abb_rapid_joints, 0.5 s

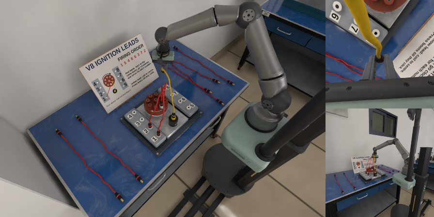R joints 12 41 45 88 -32 64 -90, 581 174 992, 0 -1 -100, 76 65 -1, 15. Torso joints 526. Base. Camera 12 725 1768, 41 -39 -82, -69 -72 0
MoveAbsJ [11.6,41.5,45.4,88.0,-32.4,64.4,-89.8], vmax, fine, tool0;
g_MoveTo 15.4;
Set_torso [526.0];
Set_base [0.0,0.0,0.0];

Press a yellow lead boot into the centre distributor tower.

MoveAbsJ [15.5,44.8,56.2,87.5,-15.8,66.5,-89.2], vmax, fine, tool0;
g_MoveTo 0.0;
Set_base [0.0,0.1,0.0];
